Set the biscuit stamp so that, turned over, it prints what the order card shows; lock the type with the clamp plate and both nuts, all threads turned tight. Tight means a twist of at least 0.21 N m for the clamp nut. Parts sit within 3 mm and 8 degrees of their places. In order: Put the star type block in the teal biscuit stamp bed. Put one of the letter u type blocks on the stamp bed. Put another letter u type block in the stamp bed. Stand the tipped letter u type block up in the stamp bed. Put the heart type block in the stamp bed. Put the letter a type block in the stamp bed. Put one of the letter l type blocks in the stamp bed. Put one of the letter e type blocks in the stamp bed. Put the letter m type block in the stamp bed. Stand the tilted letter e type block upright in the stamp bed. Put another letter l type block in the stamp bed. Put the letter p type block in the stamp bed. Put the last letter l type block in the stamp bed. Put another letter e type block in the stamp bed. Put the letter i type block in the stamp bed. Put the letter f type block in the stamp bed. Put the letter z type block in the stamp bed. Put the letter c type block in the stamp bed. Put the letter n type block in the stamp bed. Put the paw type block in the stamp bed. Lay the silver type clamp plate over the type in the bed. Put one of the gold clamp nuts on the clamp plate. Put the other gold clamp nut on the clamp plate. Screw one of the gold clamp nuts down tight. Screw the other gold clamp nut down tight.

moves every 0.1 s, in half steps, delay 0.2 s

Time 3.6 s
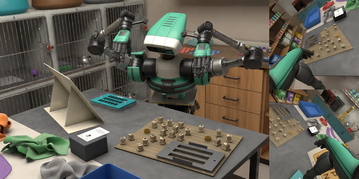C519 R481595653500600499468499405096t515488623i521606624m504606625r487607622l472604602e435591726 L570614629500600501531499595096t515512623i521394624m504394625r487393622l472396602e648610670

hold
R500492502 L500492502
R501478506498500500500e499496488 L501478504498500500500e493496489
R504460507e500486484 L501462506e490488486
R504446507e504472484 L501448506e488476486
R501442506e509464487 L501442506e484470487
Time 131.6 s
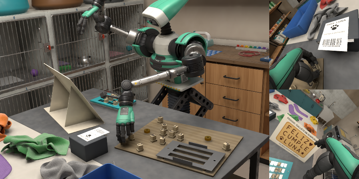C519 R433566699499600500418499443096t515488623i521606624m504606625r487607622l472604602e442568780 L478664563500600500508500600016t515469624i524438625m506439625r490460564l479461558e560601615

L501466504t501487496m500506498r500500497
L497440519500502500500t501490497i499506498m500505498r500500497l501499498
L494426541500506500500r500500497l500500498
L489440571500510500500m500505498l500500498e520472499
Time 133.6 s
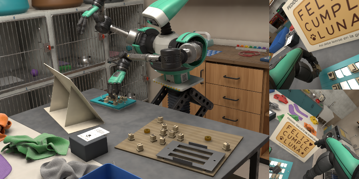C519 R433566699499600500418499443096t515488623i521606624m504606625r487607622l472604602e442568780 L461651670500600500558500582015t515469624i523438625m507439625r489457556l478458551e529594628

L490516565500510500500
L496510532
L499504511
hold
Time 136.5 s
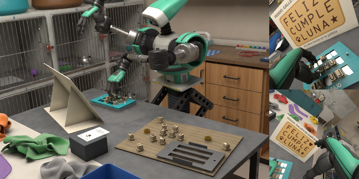C519 R433566699499600500418499443096t515488623i521606624m504606625r487607622l472604602e442568780 L460652684496600501560502580030t515476624i523431626m507431625r490459561l478460555e524594632

L561494375501402496500r500500502e539412492
L566494370501402496500r500500502l501500502e551414491
L569496369501410496500e561444480
L572494372500430498500r500501501e577478464
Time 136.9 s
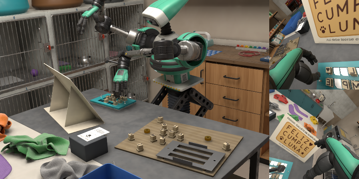C519 R433566699499600500418499443096t515488623i521606624m504606625r487607622l472604602e442568780 L471650662498600500505500600031t515476624i523430626m507431625r490459564l478460558e532578629

L577498375500452498500e591504454
L580500376500474498500e608510454
L582500378e616512462
L585502381
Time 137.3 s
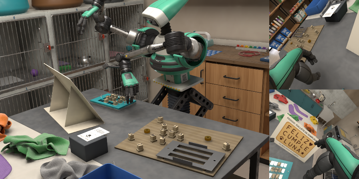C519 R433566699499600500418499443096t515488623i521606624m504606625r487607622l472604602e442568780 L485649636499600500462499592031t515476624i523430626m507431625r490460566l479460559e550576621

L586500383
L590502386
L593502387
L595502389
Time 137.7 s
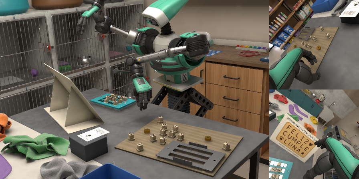C519 R433566699499600500418499443096t515488623i521606624m504606625r487607622l472604602e442568780 L502650612499600501460499592031t515476624i523430626m507431625r490460566l479460559e576582616

L598504390
L601504394
L603504395
L607504396
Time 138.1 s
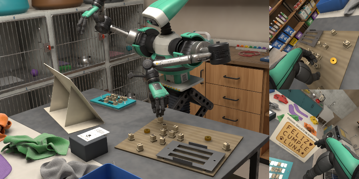C519 R433566699499600500418499443096t515488623i521606624m504606625r487607622l472604602e442568780 L519650593499600501460499592031t515476624i523430626m507431625r490460566l479460559e594591618

L610506397
L612506399
L615506400
L620506403
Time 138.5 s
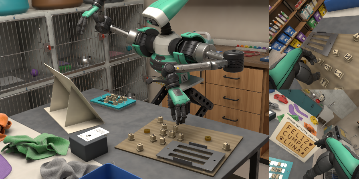C519 R433566699499600500418499443096t515488623i521606624m504606625r487607622l472604602e442568780 L543651570499600501460499592031t515476624i523430626m507431625r490460566l479460559e613604627

L621508407
L614510415
L602512424
L580512442
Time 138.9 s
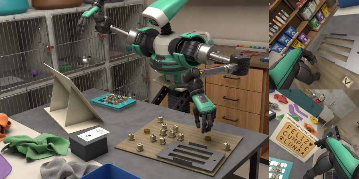C519 R433566699499600500418499443096t515488623i521606624m504606625r487607622l472604602e442568780 L566653551500600501460499592031t515476624i523430626m507431625r490460566l479460559e620608632

L556512461e503510505
L529506478
hold
hold
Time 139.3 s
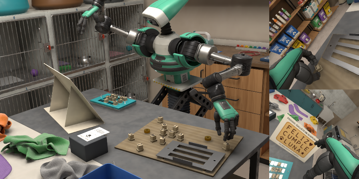C519 R433566699499600500418499443096t515488623i521606624m504606625r487607622l472604602e442568780 L581656541500600501460499592031t515476624i523430626m507431625r490460566l479460559e621609633

hold
hold
L502518500
L504534501500502498500t500499500i500501499m499501500
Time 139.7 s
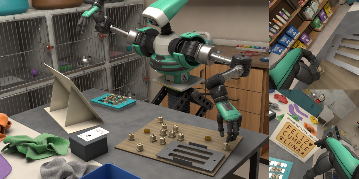C519 R433566699499600500418499443096t515488623i521606624m504606625r487607622l472604602e442568780 L582656540500600500460500592031t515476624i523430626m507431625r490460566l479460559e621609633

L504540501t500496499i500503499m499502499
L502532500t500499500i500503500m500502500
L502520500t500494500i500508500m500507500
Lt500493501m500507501
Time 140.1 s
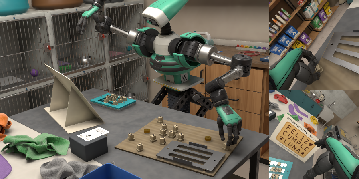C519 R433566699499600500418499443096t515488623i521606624m504606625r487607622l472604602e442568780 L582662540501600500461500592027t515474624i523432625m506432625r490460566l479460559e621609633

Lt500495499i500502499m500502499
Lt501489497i499504499m500504498r500500497l500500498
Lt502484495i499507498m500507497
L500496500t501486496r500500497l501500497
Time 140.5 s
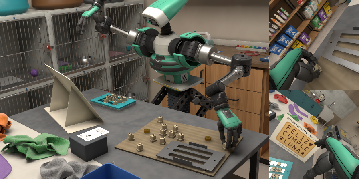C519 R433566699499600500418499443096t515488623i521606624m504606625r487607622l472604602e442568780 L582664540501600500461500592018t515470624i524437625m506437625r490460566l479460559e621609633

L500484500i499509497m499508497r500500497
L497468503500502500500t501486496l501499498
L487444516500512500500r500500497l500500498
L475430531500524500500l500500498
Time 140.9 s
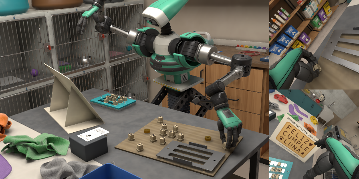C519 R433566699499600500418499443096t515488623i521606624m504606625r487607622l472604602e442568780 L582662540501600500461500592015t515468624i524438625m506438625r490460562l479460556e621609634

L456444555500546500500r500499497l500500498e527526534
L437470578500566500500
L420488599500584500500r500499498l500499498
L409494610500594500500e531528550
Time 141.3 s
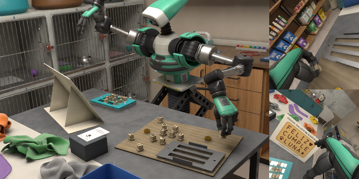C519 R433566699499600500418499443096t515488623i521606624m504606625r487607622l472604602e442568780 L576651548501600500483500598015t515468624i523438625m506438625r490460559l478460554e626613640

L402496618500598500500r500499498l500499498e520524538
L400496619500600500500e513518528
L400498619502602500500e505508511
L402498618502602501500m500507498r500498499e497500497
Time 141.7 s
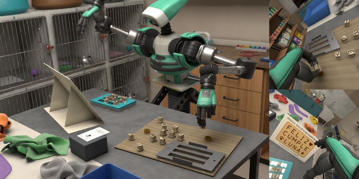C519 R433565699499600500418499443096t515488623i521606624m504606625r487607622l472604602e442568780 L558649570501600499545501589015t515468624i523438625m506438625r490459557l478459552e631618648

L400500619502602501500e489498482
L400500619502602501500e478486464
L400500619502602500500e468478448
L400502619502600500500e456464435
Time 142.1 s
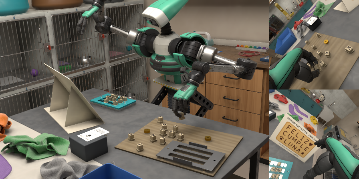C519 R433566699499600500418499443096t515488623i521606624m504606625r487607622l472604602e442568780 L538649593501600498592500539015t515468624i523438625m506438625r490457556l478459551e629617645

L400502619502600501500e437454423
L401504620504600501500
L402502618502602500500
L402504618502602500500
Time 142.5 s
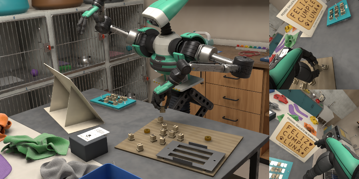C519 R433565699499600500418499443096t515488623i521606624m504606625r487607622l472604602e442568780 L519649617500600499596499471015t515468624i523438625m506438625r490457556l478459551e617608630

L400506619502600500500
L400506619502598500500
L401508620502600500500
L399508621502600500500
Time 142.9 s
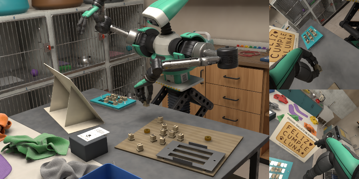C519 R433566699499600500418499443096t515488623i521606624m504606625r487607622l472604602e442568780 L499650640501600499555499416015t515468624i523438625m506438625r490457556l478459551e587589616

L399510621502600500500e286488526
L402508618502598501500e295498555
L411510612502592501500e317508576
L421512601500582502500e345520587
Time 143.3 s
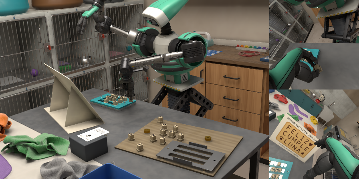C519 R433566699499600500418499443096t515488623i521606624m504606625r487607622l472604602e442568780 L479651664501600499488499401015t515468624i523438625m506438625r490457556l478459551e545585620

L439514578500562502500e383520582
L460512552500544502500
L480508526500522500500
hold
